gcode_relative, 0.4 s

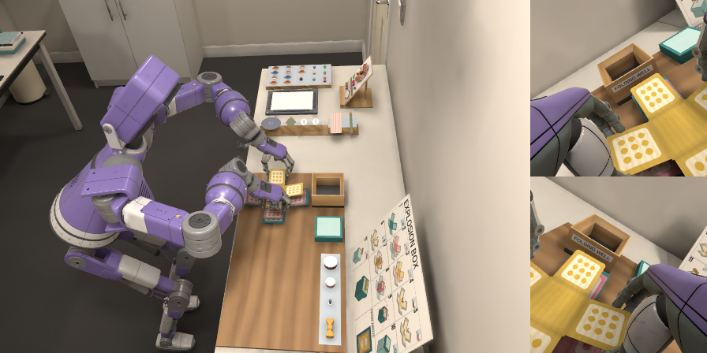R 521 -40 62, 1 10 -100, 100 -9 0, 51, tips 15 14 125, 24 82 126, 7 78 125, -10 40 65. L 534 120 62, -1 -9 -100, -100 9 0, 52, tips 15 -13 125, 24 -81 125, 6 -80 125, -10 -41 61. Base. Camera 619 -1098 1269, -8 70 -71, 100 1 -10

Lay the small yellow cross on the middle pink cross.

T1 G91 G1 X-1.9 Y-3.1 Z-13.5 A0.0 B0.0 C0.0 S49.1
T2 G91 G1 X-1.4 Y-3.4 Z-14.0 A0.0 B0.0 C0.0 S37.2
